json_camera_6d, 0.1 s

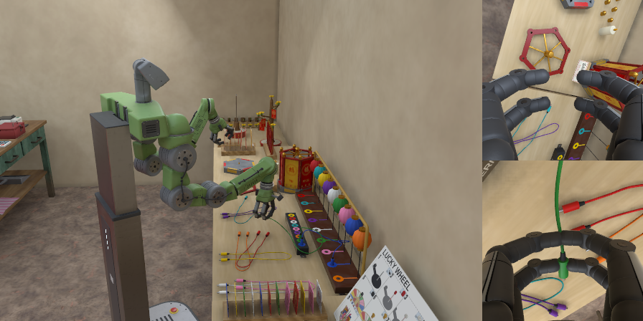R 106 272 2016, -6 97 24, -58 16 -80, 0, tips 18 -5 129, 18 3 130, -18 11 129, -18 -11 129. L -89 -113 2402, 34 67 66, 80 -57 17, 28, tips 18 22 131, 18 -22 131, -18 -22 131, -18 22 131. Base. Camera 1019, 0 -94 -34
{"right": {"position": [0.106, 0.272, 2.016], "rotation": [0.813, 0.187, -0.552, -0.580, 0.161, -0.799], "gripper": 0.000, "thumb": [0.018, -0.005, 0.129], "index": [0.018, 0.003, 0.130], "middle": [-0.018, 0.011, 0.129], "ring": [-0.018, -0.011, 0.129]}, "left": {"position": [-0.089, -0.113, 2.402], "rotation": [-0.492, -0.470, 0.733, 0.801, -0.575, 0.169], "gripper": 0.028, "thumb": [0.018, 0.022, 0.131], "index": [0.018, -0.022, 0.131], "middle": [-0.018, -0.022, 0.131], "ring": [-0.018, 0.022, 0.131]}, "base": [0.000, 0.000, 0.000]}

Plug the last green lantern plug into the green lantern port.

{"right": {"position": [0.112, 0.244, 1.984], "rotation": [0.761, 0.066, -0.645, -0.648, 0.120, -0.752], "gripper": 0.000, "thumb": [0.018, 0.016, 0.111], "index": [0.018, -0.027, 0.099], "middle": [-0.018, -0.021, 0.101], "ring": [-0.018, 0.021, 0.101]}, "left": {"position": [-0.089, -0.114, 2.402], "rotation": [-0.490, -0.471, 0.733, 0.801, -0.574, 0.167], "gripper": 0.028, "thumb": [0.018, 0.022, 0.131], "index": [0.018, -0.022, 0.131], "middle": [-0.018, -0.022, 0.131], "ring": [-0.018, 0.022, 0.131]}, "base": [0.000, 0.000, 0.000]}
